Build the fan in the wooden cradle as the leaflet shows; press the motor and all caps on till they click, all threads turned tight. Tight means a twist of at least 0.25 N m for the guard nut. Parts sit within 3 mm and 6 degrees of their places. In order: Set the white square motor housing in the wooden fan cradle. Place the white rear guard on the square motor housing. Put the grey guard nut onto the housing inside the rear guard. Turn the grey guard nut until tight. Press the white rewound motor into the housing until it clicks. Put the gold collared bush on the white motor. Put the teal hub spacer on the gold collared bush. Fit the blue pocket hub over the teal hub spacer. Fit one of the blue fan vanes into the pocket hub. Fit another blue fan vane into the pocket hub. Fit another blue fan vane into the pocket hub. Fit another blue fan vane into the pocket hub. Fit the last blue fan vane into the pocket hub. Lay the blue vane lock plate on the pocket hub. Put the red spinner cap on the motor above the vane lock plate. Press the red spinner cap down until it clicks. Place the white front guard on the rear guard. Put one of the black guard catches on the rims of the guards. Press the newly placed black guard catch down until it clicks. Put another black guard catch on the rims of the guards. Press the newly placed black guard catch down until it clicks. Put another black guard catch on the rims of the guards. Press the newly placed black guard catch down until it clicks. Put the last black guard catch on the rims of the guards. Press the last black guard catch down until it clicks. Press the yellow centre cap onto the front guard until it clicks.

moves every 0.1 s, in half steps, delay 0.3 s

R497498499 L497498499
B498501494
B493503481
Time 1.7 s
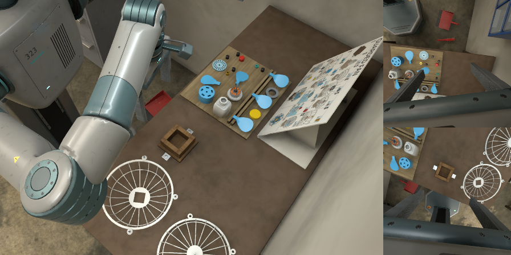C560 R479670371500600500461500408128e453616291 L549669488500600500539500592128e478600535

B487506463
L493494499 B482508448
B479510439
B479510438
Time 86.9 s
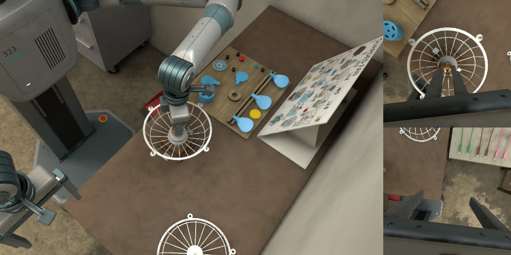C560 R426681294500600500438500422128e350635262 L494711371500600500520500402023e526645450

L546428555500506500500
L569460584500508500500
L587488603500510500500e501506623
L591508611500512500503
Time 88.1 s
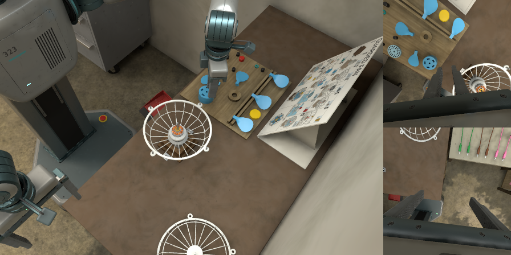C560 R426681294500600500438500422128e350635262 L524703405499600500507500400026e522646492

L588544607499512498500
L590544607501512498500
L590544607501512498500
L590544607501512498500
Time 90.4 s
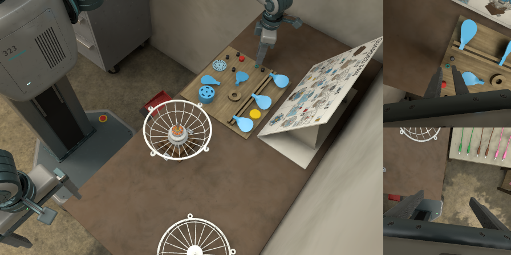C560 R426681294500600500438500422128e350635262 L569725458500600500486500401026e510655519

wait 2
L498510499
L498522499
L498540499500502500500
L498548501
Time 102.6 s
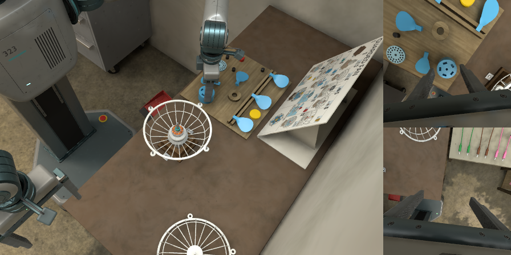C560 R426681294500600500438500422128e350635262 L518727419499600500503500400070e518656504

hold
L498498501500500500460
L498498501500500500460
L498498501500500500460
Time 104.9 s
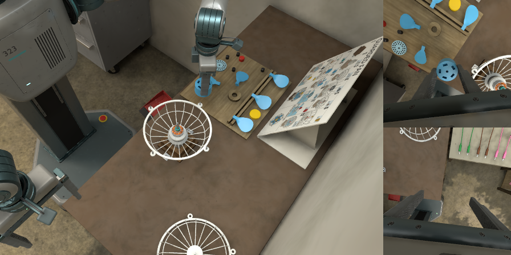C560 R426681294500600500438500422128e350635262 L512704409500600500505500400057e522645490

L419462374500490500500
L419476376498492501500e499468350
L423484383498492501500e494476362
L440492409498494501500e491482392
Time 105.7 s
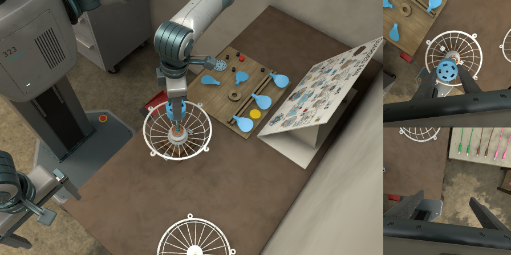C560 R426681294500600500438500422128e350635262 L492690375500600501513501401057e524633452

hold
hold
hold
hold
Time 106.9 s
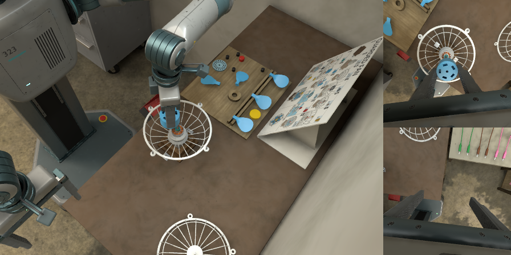C560 R426681294500600500438500422128e350635262 L488690370500600500515500401057e524632447

L523506506
L531522507
L531536507
L523546506
L512546505
L503538503
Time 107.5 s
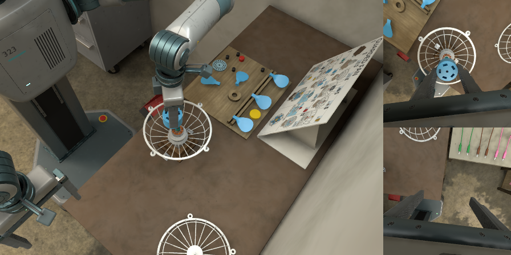C560 R426681294500600500438500422128e350635262 L491691371500600500515500401057e524634448

L499528502
L498524501
L498524501
L499534502
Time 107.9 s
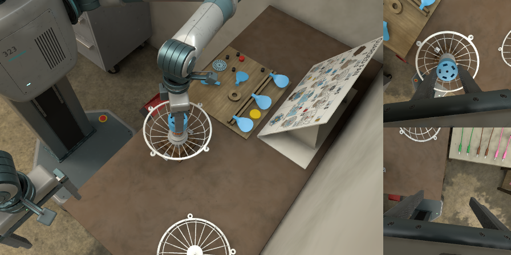C560 R426681294500600500438500422128e350635262 L494698371500600500515500401057e525638450

L499540502
L499538502e502518499
L499530502
hold
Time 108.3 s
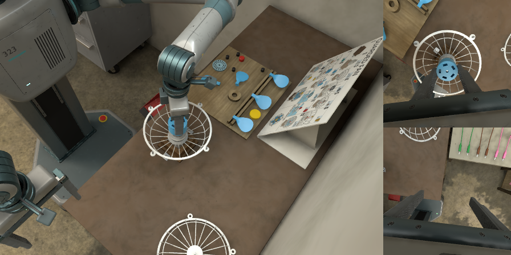C560 R426681294500600500438500422128e350635262 L494704371500600500515500401057e525642450

hold
hold
hold
L501500502500500500510
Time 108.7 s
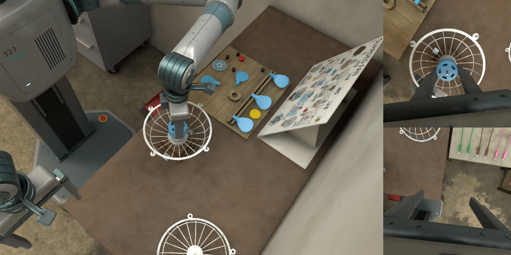C560 R426681294500600500438500422128e350635262 L494708371500600500515500401057e526643450

L501500502500500500508
L499500502
hold
L499496502
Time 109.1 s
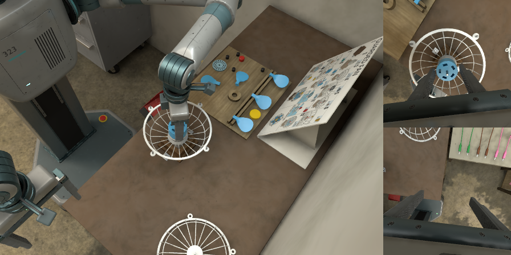C560 R426681294500600500438500422128e350635262 L494708371500600500515500401067e526643450

L499484502
L499468504500502500500
L506440515502504499500
L514422533505510496500
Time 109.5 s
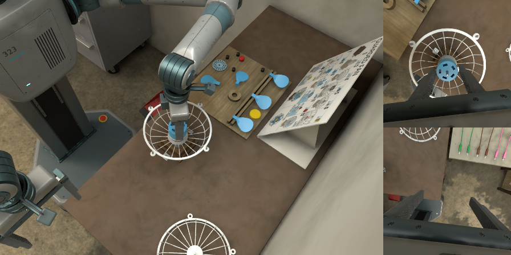C560 R426681294500600500438500422128e350635262 L494708371500600500515500401065e526643450

L533430568510518491500
L546454597513526488500
L558484618516532485500e500486584
L565502627520536482470
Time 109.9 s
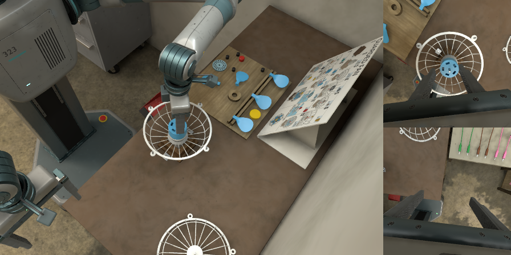C560 R426681294500600500438500422128e350635262 L495700374501600501512501401065e525640451

L565516627519536480500
L562524624519536480500e492492598
L561540620515534479500e487502598
L559558616515534479500e487514602
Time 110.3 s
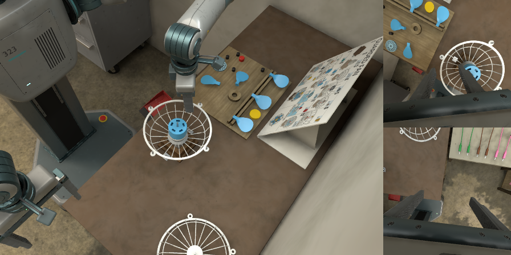C560 R426681294500600500438500422128e350635262 L505697392510599509495509401047e525636464

L556574613513532480500
L556582611511532480500
L554582605511530480500
L549576596509528481500
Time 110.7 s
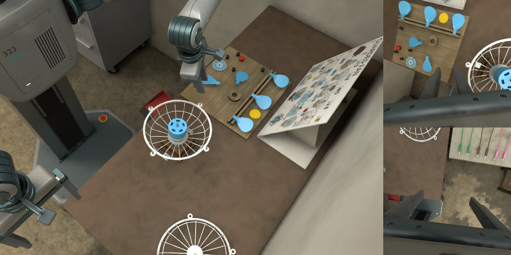C560 R426681294500600500438500422128e350635262 L516705412525596514476520405035e523638484

L539558574508522483500
L526540551505516488500
L513522530
L507512517501506498500
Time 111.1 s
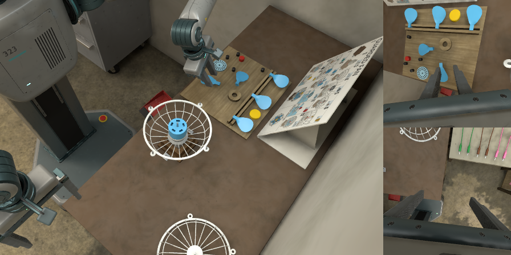C560 R426681294500600500438500422128e350635262 L523717426536592514465527410035e520645497

hold
hold
hold
hold
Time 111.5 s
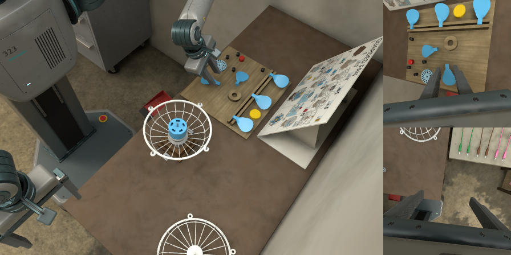C560 R426681294500600500438500422128e350635262 L526721431540591513461530413035e518649504

hold
hold
hold
L498498499
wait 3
L503510503501500498496
L509524503
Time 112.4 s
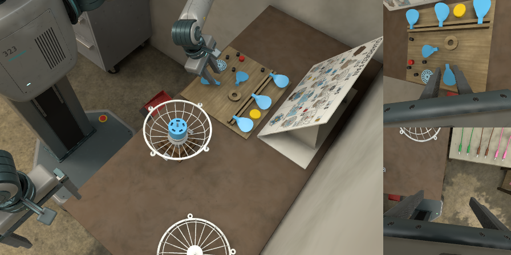C560 R426681294500600500438500422128e350635262 L526721431540591513461530413035e518649505

L519542507501500498496
L523552508
L521548508500500500496
L514534506
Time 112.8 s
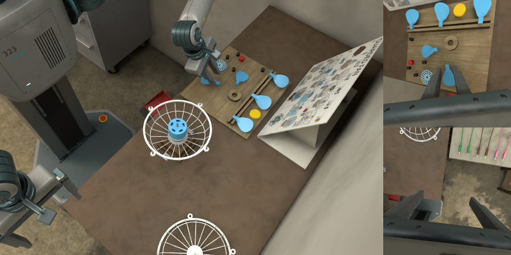C560 R426681294500600500438500422128e350635262 L527724432541590514461531413026e518650504

L507518504
hold
hold
hold
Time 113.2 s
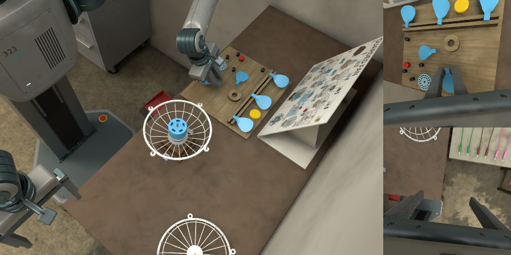C560 R426681294500600500438500422128e350635262 L530731433541590514461531413023e517653505

L500498500499500498496
hold
hold
L498498501500500500500
hold
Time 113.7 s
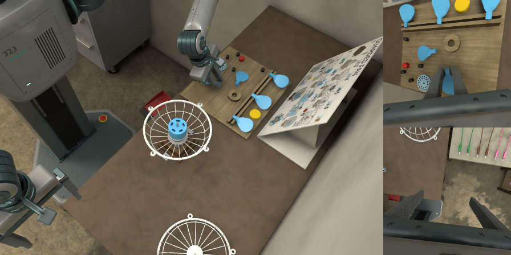C560 R426681294500600500438500422128e350635262 L531732433541590514461531413023e517653505

hold
L498498501500500500496
hold
L498498501500500500496
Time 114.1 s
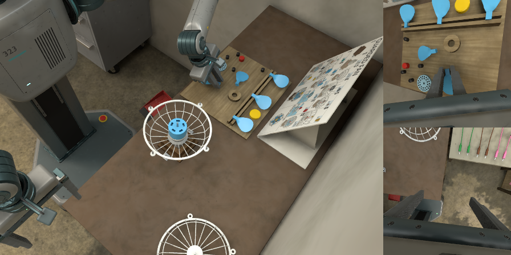C560 R426681294500600500438500422128e350635262 L531732433541590514461531413019e517654505

hold
L498498501500500500497
hold
hold
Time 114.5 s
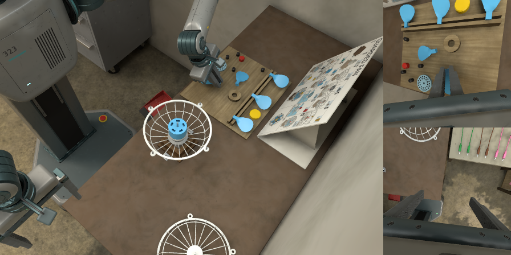C560 R426681294500600500438500422128e350635262 L531732433541590514461531413011e517654505

hold
L498484501
L495468497
L487442485499500502500e505468488
L476422468495498506500
L460414441494496508500
L443416419491496511500
L432420403491496513500
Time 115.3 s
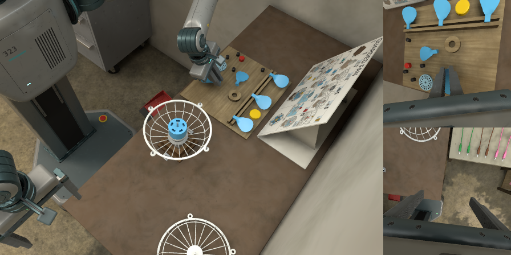C560 R426681294500600500438500422128e350635262 L530728432541590514461531413011e517652505

L427422396490496515500
L424424393490494515500e522446393
L422428392488494516500
L419436388488494516500
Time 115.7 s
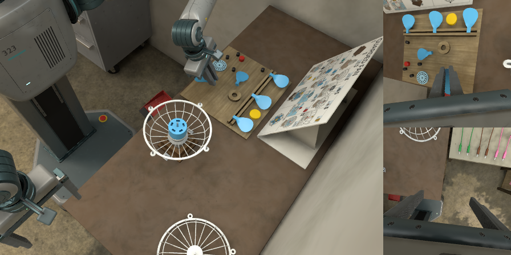C560 R426681294500600500438500422128e350635262 L523715421536593510461525411011e521645496

L418444387488494516500
L415456383486496517500
L417466381486496517500
L417476383486496517500e499484390
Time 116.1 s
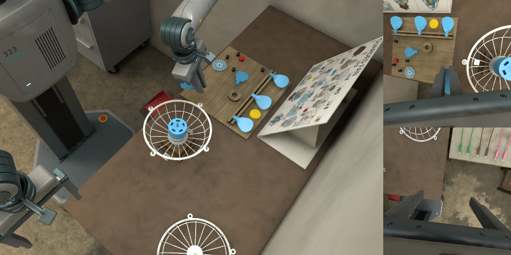C560 R426681294500600500438500422128e350635262 L511704404528596506462517409011e524637479

L424482391488494516500e495488399
L440488418489496514500e494492423
L458492444
L474494468
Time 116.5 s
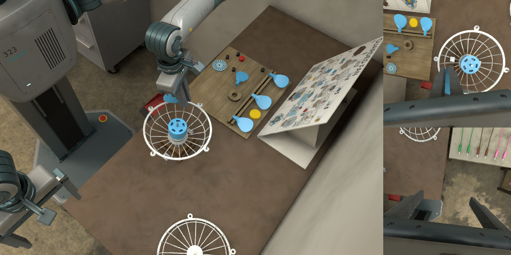C560 R426681294500600500438500422128e350635262 L498697385519598500464507407011e524632460

L487498483497500503500
hold
hold
L498498501498500501500
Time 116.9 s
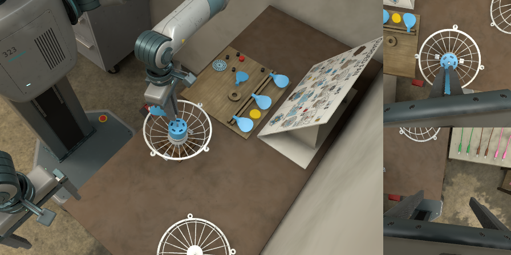C560 R426681294500600500438500422128e350635262 L490696373513599496465501406011e523631449

hold
hold
hold
hold
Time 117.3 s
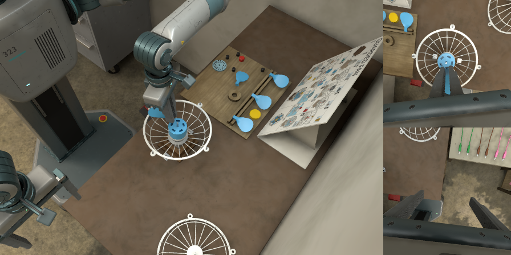C560 R426681294500600500438500422128e350635262 L490696372513599495465500406011e524631449

hold
L499500504
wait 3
L501498502
hold
hold
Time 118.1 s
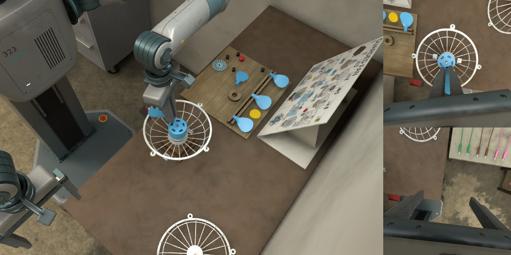C560 R426681294500600500438500422128e350635262 L490696373513599495465500406011e524631449

L499508502
L499518502499500498500
L499528502
L499530502
L499526502
L499522502
L499518502
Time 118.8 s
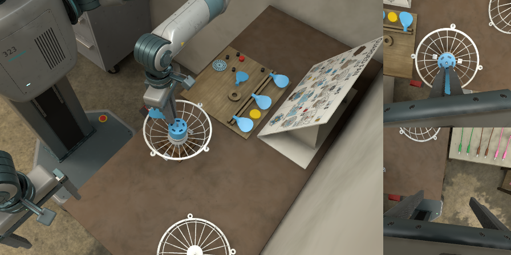C560 R426681294500600500438500422128e350635262 L490698373513599495465500406011e524633449

L501516502
L501516502
L499514502
L499510502
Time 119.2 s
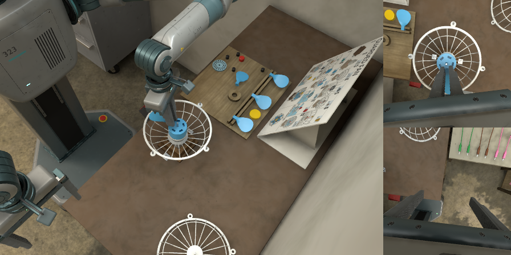C560 R426681294500600500438500422128e350635262 L490703373513599495465500406011e524636449

hold
hold
hold
L499498502500500500508
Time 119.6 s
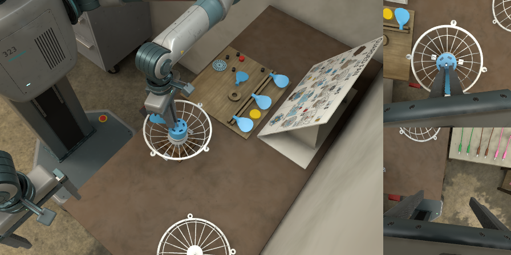C560 R426681294500600500438500422128e350635262 L490705373513599495465500406011e525637449

hold
hold
hold
hold
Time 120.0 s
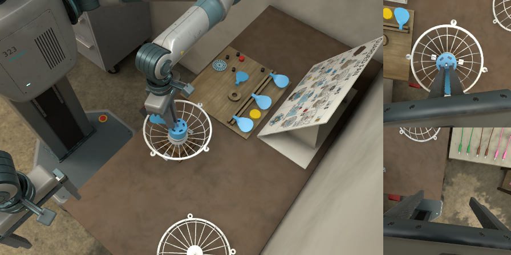C560 R426681294500600500438500422128e350635262 L490705373513599495465500406019e525637449

L499486502
L501470504500498500500
L512450519499490502500
L526440538498480507500
L545452562495466512500
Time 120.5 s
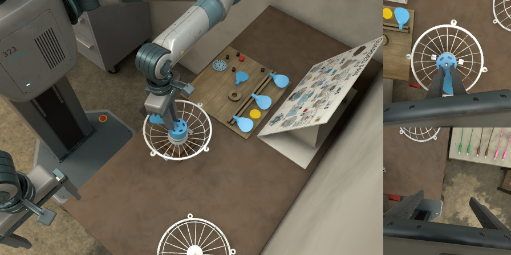C560 R426681294500600500438500422128e350635262 L490705373513599495465500406019e524636449

L559472579492458515500e502506620
L568496588491450517500e500520640
L571510592489446518516
L574518593487442519500
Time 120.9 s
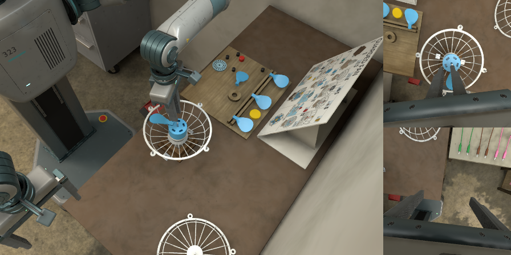C560 R426681294500600500438500422128e350635262 L493697377511599495474498404019e525634456

L575522597487440519500
L577528598484440517500
L579534598481440514500
L581542597480442510500
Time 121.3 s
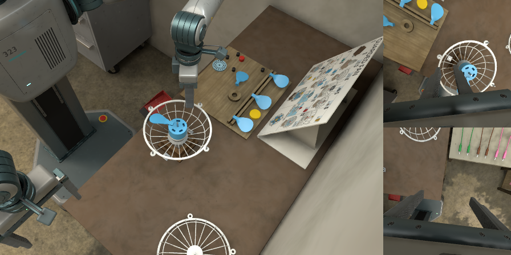C560 R426681294500600500438500422128e350635262 L504698391503600491502491400035e524638479

L583548596479442508500
L583552598479442506500
L583554598476440505500
L585554598476440505500
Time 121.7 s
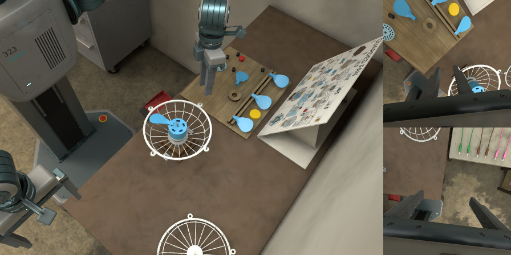C560 R426681294500600500438500422128e350635262 L517703406498598481535483408035e518646503

L585552598476440505500
L582550593479444506500
L576546586481448506500
L558536568484460503500
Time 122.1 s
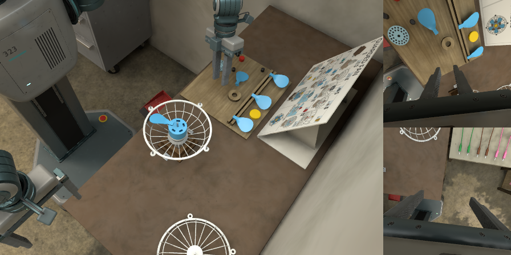C560 R426681294500600500438500422128e350635262 L531712421503595469563475427035e507652524

L539524547490472501500
L523512527494484500500
L511506516498490501500
hold
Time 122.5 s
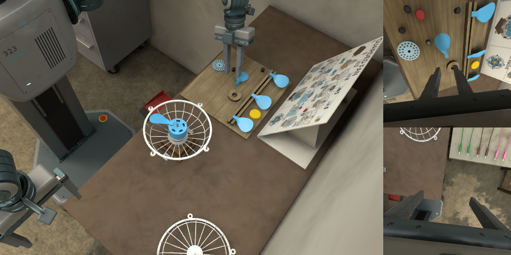C560 R426681294500600500438500422128e350635262 L543720435509591461582471451035e496655536

L501498504
hold
hold
hold
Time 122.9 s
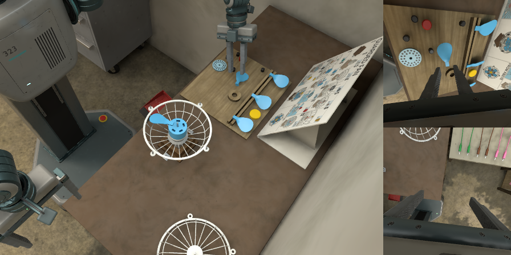C560 R426681294500600500438500422128e350635262 L546722439512590459586470459035e494655539

hold
hold
L497498497
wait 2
L496496499
hold
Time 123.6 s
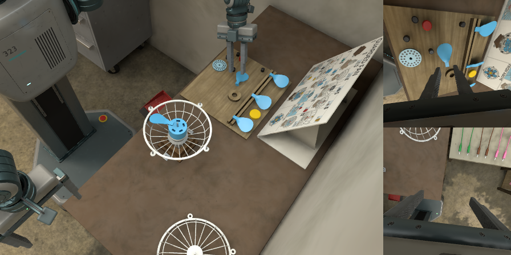C560 R426681294500600500438500422128e350635262 L546721438512590459586470459035e494655539

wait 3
L500510494499500498496
L502524487
L504542478499500498496
L505552474
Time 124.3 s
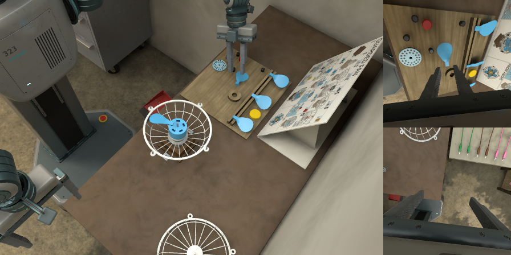C560 R426681294500600500438500422128e350635262 L546721438512590459586470459035e494655539

L504548478500500500496
L502534485
L500518492
hold
